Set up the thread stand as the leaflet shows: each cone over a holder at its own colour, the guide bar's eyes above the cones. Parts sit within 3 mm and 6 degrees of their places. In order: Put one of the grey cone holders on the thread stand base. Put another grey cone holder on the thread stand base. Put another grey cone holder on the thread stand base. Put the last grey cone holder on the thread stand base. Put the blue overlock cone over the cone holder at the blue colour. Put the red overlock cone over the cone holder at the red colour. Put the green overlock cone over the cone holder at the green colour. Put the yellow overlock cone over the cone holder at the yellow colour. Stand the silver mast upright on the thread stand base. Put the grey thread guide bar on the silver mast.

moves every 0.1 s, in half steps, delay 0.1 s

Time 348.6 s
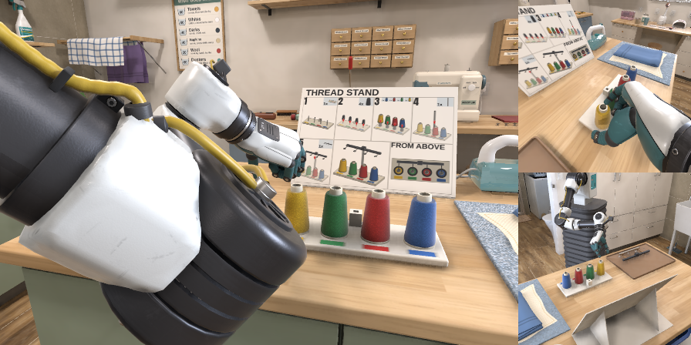C517 R502550401502583556600497501038t515510624i515583625m506543574r490540566l478539560e486531296

R433516494493460495500
R433516494492460497500
R433516494492462497500
R433516494492460497500
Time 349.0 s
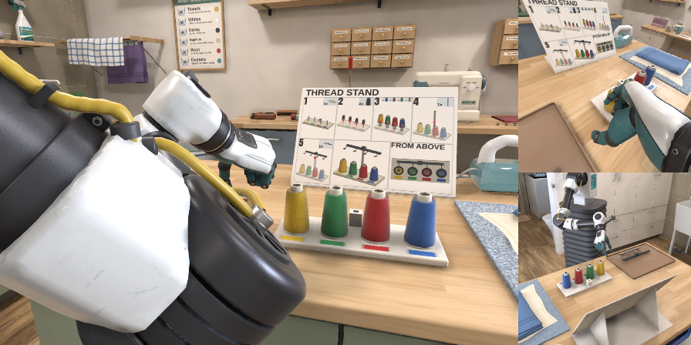C517 R488554399490586550596494529038t515510624i515583625m506543574r490540566l478539560e485534291

R431516493492460497500
R433516494493460495500
R433516494493462495500
R432516496492460497500
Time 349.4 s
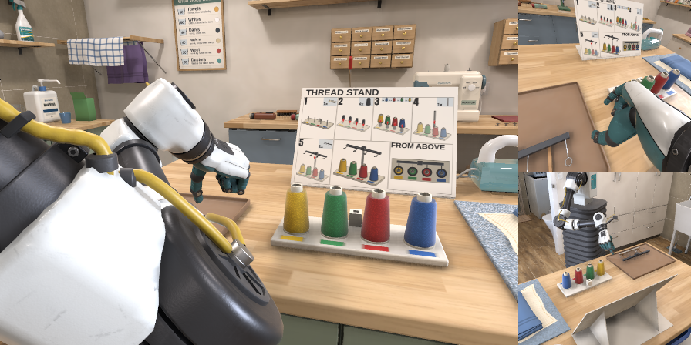C517 R474558398479589541584494554038t515510624i515583625m506543574r490540566l478539560e481538288

R432514496492460497500
R432516496494462498500
R430516495492460497500
R430516495492460497500
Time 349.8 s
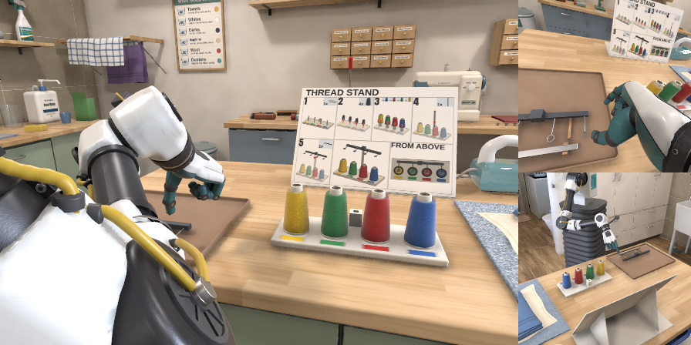C517 R461562396472591530566496575038t515510624i515583625m506543574r490540566l478539560e475542287

R432516496493462495500
R436514497495464497500
R443512497494468498500
R456508496494474498500
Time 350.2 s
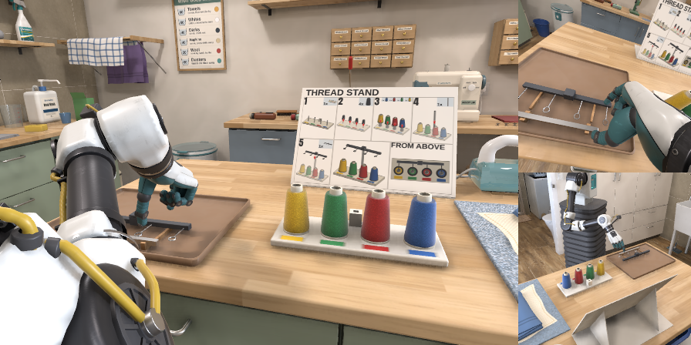C517 R447566395468593517543498590038t515510624i515583625m506543574r490540566l478539560e466546288

R471506496497482498500
R481502499498490499500
hold
R496498499
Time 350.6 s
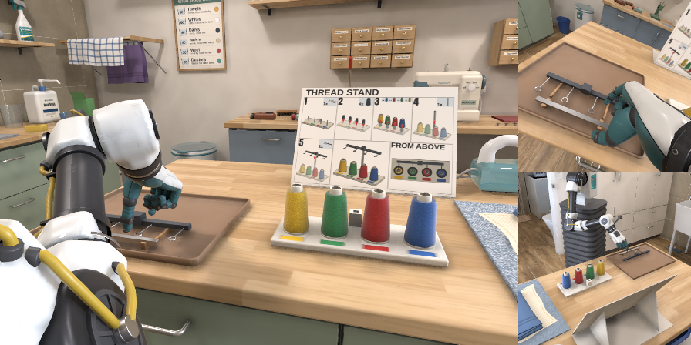C517 R440568394468594510530500596038t515510624i515583625m506543574r490540566l478539560e462548290

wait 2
Ri501501501m500500501
Rt500495501i502507501m499501512
Rt500487501i505513501m498510532
Rt501481499i506519499m499538546
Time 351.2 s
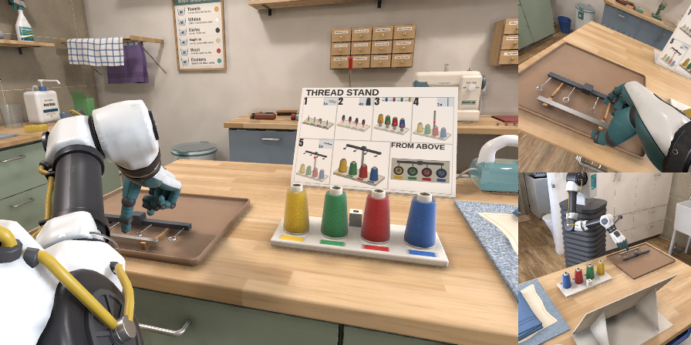C517 R440568394467594510529500596040t514509625i516586626m506543578r490540566l478539560e462548290

Rt501484498i506512499m501559536
Ri504508498m502544517
Rt500496499m502525501
Rm500511499
